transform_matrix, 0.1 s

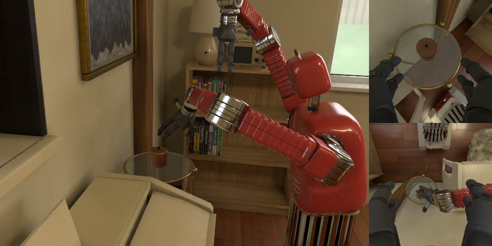R 417 -70 1224, 0 0 -100, 0 100 0, 126, tips 18 -74 147, 18 74 147, -18 74 147, -18 -74 147. L 609 -110 918, 40 -41 -82, -71 -70 0, 109, tips 19 63 146, 18 -63 147, -18 -63 147, -18 63 147. Camera 400 1224 1432, 12 -94 -33, -99 -14 3
right matrix: -1.000 0.000 -0.002 0.417 0.000 1.000 0.000 -0.070 0.002 0.000 -1.000 1.224; gripper: 0.126; thumb: 0.018 -0.074 0.147; index: 0.018 0.074 0.147; middle: -0.018 0.074 0.147; ring: -0.018 -0.074 0.147
left matrix: 0.578 -0.709 0.403 0.609 -0.582 -0.705 -0.406 -0.110 0.572 0.000 -0.820 0.918; gripper: 0.109; thumb: 0.019 0.063 0.146; index: 0.018 -0.063 0.147; middle: -0.018 -0.063 0.147; ring: -0.018 0.063 0.147

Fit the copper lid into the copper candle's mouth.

done
